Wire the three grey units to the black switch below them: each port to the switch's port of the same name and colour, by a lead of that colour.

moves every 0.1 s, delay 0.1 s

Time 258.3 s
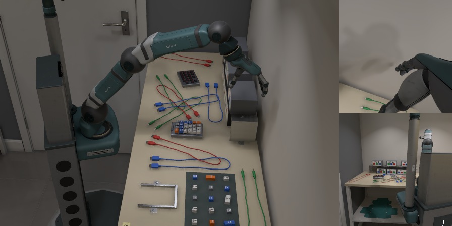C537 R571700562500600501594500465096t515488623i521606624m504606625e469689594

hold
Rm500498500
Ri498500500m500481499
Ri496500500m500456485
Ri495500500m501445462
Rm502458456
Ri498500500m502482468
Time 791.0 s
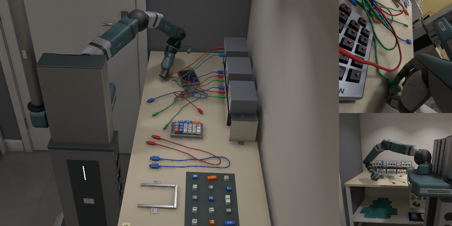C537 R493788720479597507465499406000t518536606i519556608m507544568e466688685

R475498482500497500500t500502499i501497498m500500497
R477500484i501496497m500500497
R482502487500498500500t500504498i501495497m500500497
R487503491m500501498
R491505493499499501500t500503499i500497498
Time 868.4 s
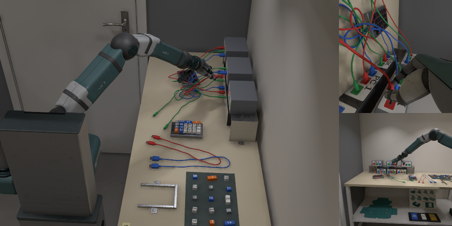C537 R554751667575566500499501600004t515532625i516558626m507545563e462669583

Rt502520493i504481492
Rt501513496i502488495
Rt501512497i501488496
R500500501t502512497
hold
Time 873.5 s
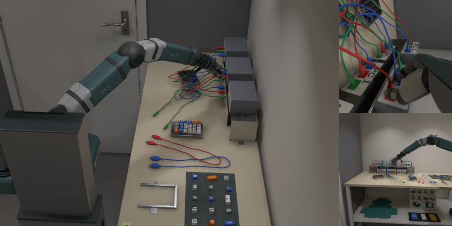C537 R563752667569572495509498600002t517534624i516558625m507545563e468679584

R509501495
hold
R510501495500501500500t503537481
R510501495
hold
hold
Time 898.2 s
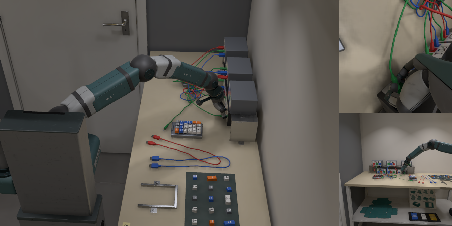C537 R567783628550579465501540592000t522538603i519556608m506545563e479688577

R507495499
R505497500
R502498501501500500500
R499499502
R496501503
hold
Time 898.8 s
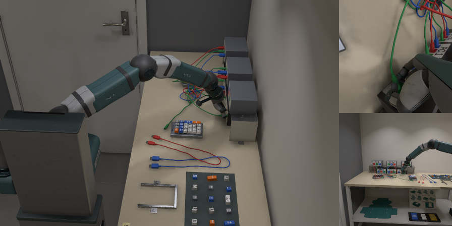C537 R567783628551579465501540592000t521539603i519556608m506545563e478687577

R497501502500500500500
R498500502t500514492i504481486
R498500502t500511495i504484490m500500499
Rt500508496i503488492
Rt500503499i501496498m501500500
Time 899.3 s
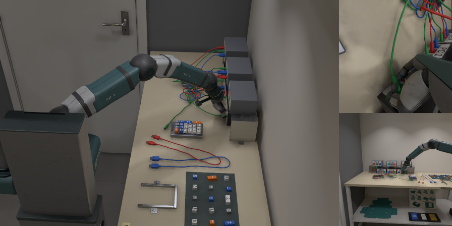C537 R566783629551579466501539592000t520537604i518556609m506545562e478687577

Rt500500499i500501500m500500501
Rt501498500i500503499
R499501500t501497500i500505499
R501501499t499491500i499511498m500499505
Rt498490501i499508499m500498507
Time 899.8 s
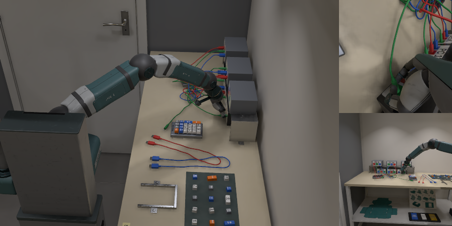C537 R565783629551579466501539592005t520533605i518560608m506545563e478687577

Rt497492502m500498507
R499499500t499500501m500500506
R495493500i500499500m500500505
R490486501500499500500t500503500
R484478501500498500500t500502500
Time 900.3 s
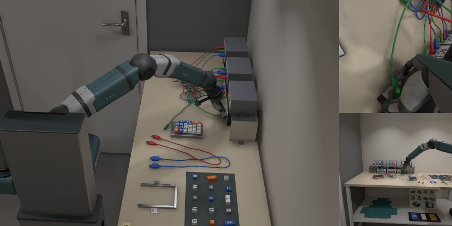C537 R565783629551579466500539592014t518526606i517566608m506543572e478686577

R480476501500498500500
R481478501500498500500
R485483501
R491491500
hold
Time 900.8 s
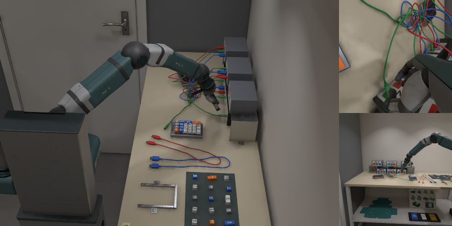C537 R556772630552579468498539592011t518528606i517566608m506543574e472673576

hold
hold
R494492500500499500500
R487484498500500501500
R480478494501507505500
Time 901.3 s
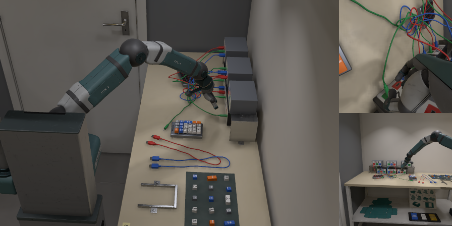C537 R554770630552579468497539592011t518528606i517566608m506543574e471671575

R476480490502515511500
R475487488503524515500
R476495486503530518500
R478500485502533518500
R479500485501534518500
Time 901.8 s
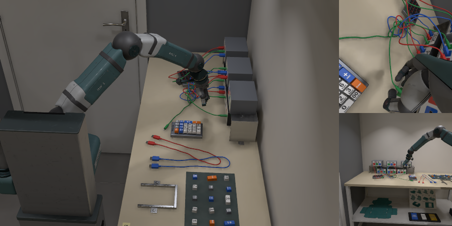C537 R539763623514590458526537589011t518528606i517566608m506543574e466662572

R479501485500535517500
R479501485499535516500
R478501486497535515500
R478501486496536514500
R478501485495536513500
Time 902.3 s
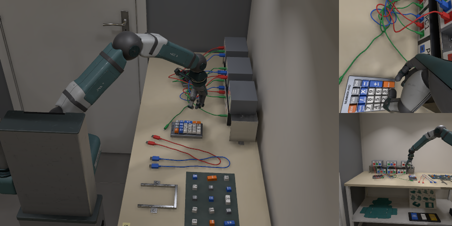C537 R526764616464586463562552559011t518528606i517566608m506543574e466662570

R478501485493536512500
R478501485492536511500
R478500485491536510500
R477500485489536509500
R477500486488536509500
